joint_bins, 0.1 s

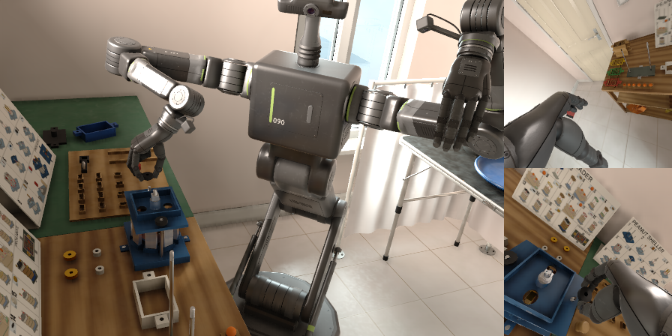R joints 111 59 -107 133 63 -100 117, 401 -280 169, 0 0 -100, 69 -72 0, 21, tips 15 28 124, 24 64 125, 7 64 125, -10 43 56, -22 41 50. L joints 111 61 -47 91 80 -115 24, 421 397 477, 0 0 -100, -100 0 0, 96, tips 15 12 123, 21 -106 124, 4 -106 125, -13 -107 122, -28 -104 102. Torso joints 273. Base. Camera 1345 381 816, -82 -32 -47, -40 91 8

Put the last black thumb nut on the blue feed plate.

127 127 128 127 127 129 129 17 128 128 128 128 128 128 128 128 128 128 128 128 128 128 128 128 128 128 128 128 128 128 255 128 128 128 128 128 128 128 128 128 128 128 128 128 128 128 128 128 128 128
